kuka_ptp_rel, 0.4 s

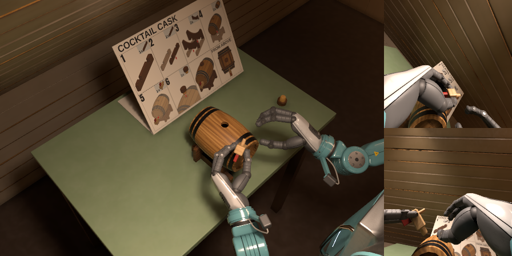R joints 12 40 -61 118 -91 -45 141, 421 -68 968, 73 60 -33, 54 -19 82, 36, tips 15 21 124, 21 72 125, 4 72 125. L joints -6 14 -30 106 15 15 85, 420 21 975, 37 -90 23, -92 -39 -8, 17, tips 15 -32 123, 21 -63 125, 4 -64 125. Torso joints 337. Base. Camera 143 437 1705, 44 -42 -80, -68 -73 1

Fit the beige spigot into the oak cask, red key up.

R: PTP_REL {A1 6.08, A2 9.27, A3 1.79, A4 6.20, A5 30.16, A6 8.37, A7 -21.72}
R: GRIP(36.0)
L: PTP_REL {A1 4.26, A2 8.90, A3 -4.20, A4 -0.39, A5 -4.63, A6 1.83, A7 -2.35}
L: GRIP(2.1)
